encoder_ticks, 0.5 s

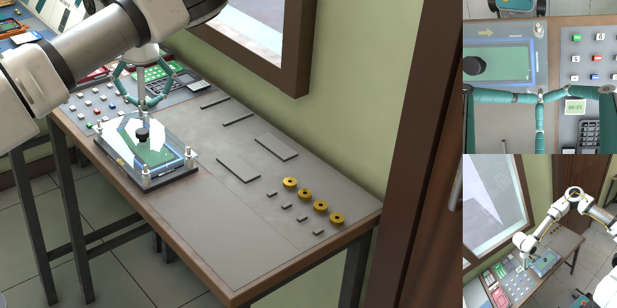R joints 114 -1 -111 102 104 -67 33, 483 176 29, 0 0 -100, 44 90 0, 9, tips 0 -10 167, 10 6 168, -9 5 168. Torso joints 266. Base. Camera 42 -926 782, 42 69 -59, 86 -51 1
3343,2032,790,3207,3228,1287,2428,9,0,-10,167,10,6,168,-9,5,168,266,0,0,2048

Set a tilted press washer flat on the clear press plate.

3356,2038,807,3218,3240,1274,2432,0,0,-6,165,4,3,165,-3,1,164,266,0,0,2048
